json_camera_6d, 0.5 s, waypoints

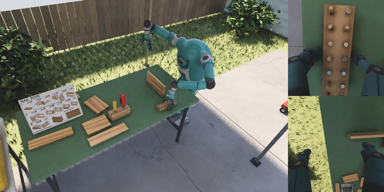R 21 -510 1990, -5 73 68, 54 59 -60, 126, tips 0 -75 146, 12 74 147, -12 74 147. L 220 81 1885, -26 80 55, -55 -59 59, 84, tips 0 51 146, 12 -50 147, -12 -50 147. Base. Camera 1359, 5 -73 -68
{"right": {"position": [0.021, -0.510, 1.990], "rotation": [0.840, -0.340, 0.423, 0.540, 0.594, -0.597], "gripper": 0.126, "thumb": [0.000, -0.075, 0.146], "index": [0.012, 0.074, 0.147], "middle": [-0.012, 0.074, 0.147]}, "left": {"position": [0.220, 0.081, 1.885], "rotation": [-0.792, 0.150, -0.592, -0.554, -0.586, 0.591], "gripper": 0.084, "thumb": [0.000, 0.051, 0.146], "index": [0.012, -0.050, 0.147], "middle": [-0.012, -0.050, 0.147]}, "base": [0.000, 0.000, 0.000]}

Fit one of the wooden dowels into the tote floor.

{"right": {"position": [0.021, -0.511, 1.989], "rotation": [0.840, -0.338, 0.425, 0.540, 0.594, -0.596], "gripper": 0.126, "thumb": [0.000, -0.075, 0.146], "index": [0.012, 0.074, 0.147], "middle": [-0.012, 0.074, 0.147]}, "left": {"position": [0.220, 0.081, 1.885], "rotation": [-0.800, 0.152, -0.581, -0.544, -0.594, 0.593], "gripper": 0.052, "thumb": [0.000, 0.038, 0.146], "index": [0.012, -0.031, 0.147], "middle": [-0.012, -0.031, 0.147]}, "base": [0.000, 0.000, 0.000]}
